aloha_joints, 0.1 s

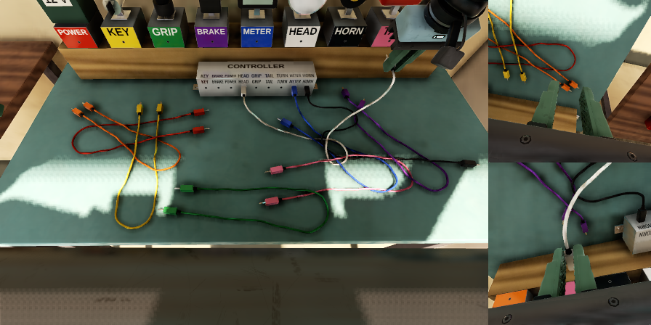R joints 123 53 -88 96 80 -81 44, 604 -309 151, 32 0 -95, 0 100 -1, 11. L joints 117 84 -69 125 88 -91 40, 436 403 200, 31 -1 -95, 1 100 0, 27. Torso joints 376. Base. Head 0 60. Camera 192 0 460, 50 0 -87, 0 -100 0
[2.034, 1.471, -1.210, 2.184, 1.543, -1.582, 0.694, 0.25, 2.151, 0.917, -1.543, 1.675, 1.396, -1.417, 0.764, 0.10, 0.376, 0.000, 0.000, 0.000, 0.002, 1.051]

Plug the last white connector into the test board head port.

[2.033, 1.472, -1.211, 2.183, 1.543, -1.581, 0.693, 0.25, 2.151, 0.916, -1.543, 1.675, 1.396, -1.418, 0.765, 0.00, 0.376, 0.005, 0.033, 0.000, 0.003, 1.051]
